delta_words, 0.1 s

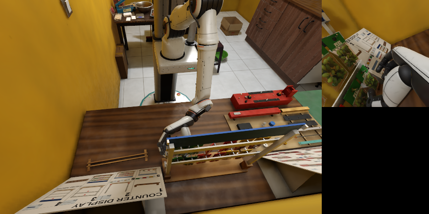R 67 628 206, -3 39 -92, -100 -5 1, 35, tips 22 28 162, 22 106 164, 9 62 105, -14 58 93, -30 56 84. Base. Camera 743, 1 79 61, 100 -1 0

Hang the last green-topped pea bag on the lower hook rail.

R up 6 away 11 open 1t500500500i500500500m500500500r500499501l500500500 B500500500
